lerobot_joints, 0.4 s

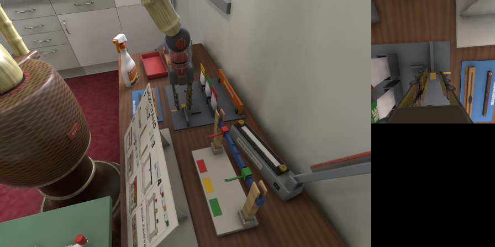R joints -25 35 38 82 -1 25 95, 550 242 698, 0 0 -100, -94 -35 0, 32. Torso joints 191. Base. Camera 694 -404 1253, -15 69 -71, 99 16 -5
{"j1.pos": -25.0, "j2.pos": 34.7, "j3.pos": 37.5, "j4.pos": 82.3, "j5.pos": -0.5, "j6.pos": 25.1, "j7.pos": 95.2, "grip.pos": 24, "t1.pos": 191.4, "forward.pos": 0.0, "left.pos": 0.0, "turn_left.pos": 0.0}

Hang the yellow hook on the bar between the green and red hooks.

{"j1.pos": -25.0, "j2.pos": 34.7, "j3.pos": 37.5, "j4.pos": 82.3, "j5.pos": -0.5, "j6.pos": 25.2, "j7.pos": 95.2, "grip.pos": 0, "t1.pos": 191.4, "forward.pos": 0.0, "left.pos": 0.1, "turn_left.pos": 0.0}
